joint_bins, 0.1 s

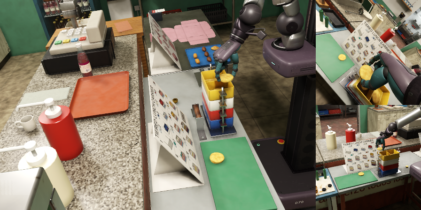R joints 15 18 63 116 119 -35 -110, 424 276 291, -1 1 -100, 95 32 0, 33, tips 15 15 125, 15 80 125, 6 45 62, -10 42 56, -22 42 51. Torso joints 757. Base. Camera 688 1254 872, 1 -83 -56, -99 7 -13

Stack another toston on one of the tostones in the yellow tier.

158 128 146 132 145 136 99 47 128 128 128 128 128 128 128 128 128 128 128 128 128 128 128 128 128 128 128
